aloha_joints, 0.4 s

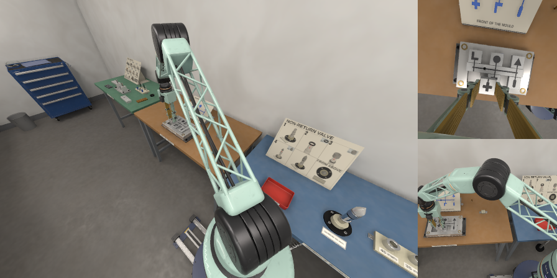R joints 23 58 69 0 55 -113, 922 -379 135, -3 1 -100, -100 1 3, 47. Torso joints 225. Camera 35 148 819, 49 -54 -69, -74 -67 0
[0.402, 1.014, 1.198, -0.001, 0.960, -1.965, 0.27, 0.225]

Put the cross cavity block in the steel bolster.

[0.386, 1.098, 1.028, -0.005, 1.018, -1.957, 0.21, 0.225]
